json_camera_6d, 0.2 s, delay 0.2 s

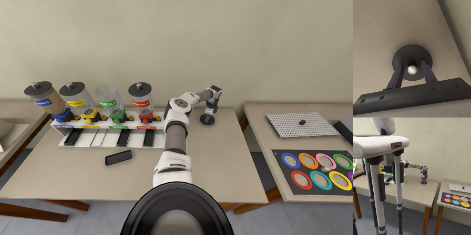R 217 3 935, -1 66 75, 40 -69 61, 45. Base. Head 1 49. Camera 731, 0 -66 -75
{"arm": {"position": [0.217, 0.003, 0.935], "rotation": [-0.919, -0.300, 0.257, 0.395, -0.688, 0.609], "gripper": 0.045}, "base": [0.000, 0.000, 0.000], "head": [0.009, 0.848]}

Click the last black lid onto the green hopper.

{"arm": {"position": [0.217, 0.003, 0.936], "rotation": [-0.919, -0.300, 0.257, 0.394, -0.689, 0.608], "gripper": 0.016}, "base": [0.000, 0.000, 0.000], "head": [0.010, 0.848]}
